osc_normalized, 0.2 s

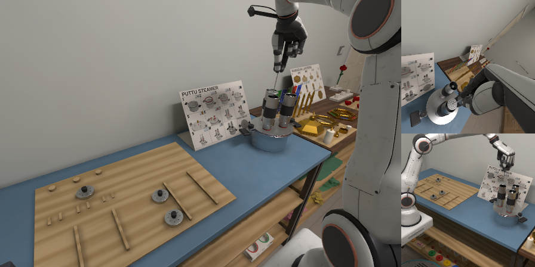R 576 -416 405, -4 -5 -100, 35 -94 4, 0, tips 22 56 176, 33 72 178, 9 72 178, -14 58 87, -30 57 78. Base. Camera 79 341 571, 70 -51 -50, -58 -82 2

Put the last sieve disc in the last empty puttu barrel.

[-0.006, -0.005, -0.056, -0.005, 0.040, -0.013, 1.00, 0.000, 0.000, 0.000, 0.000, 0.000, 0.000, 0.000, 0.000, 0.000, 0.000, 0.000, 0.000, 0.000, 0.000, 0.000, 0.000, 0.000, 0.000]
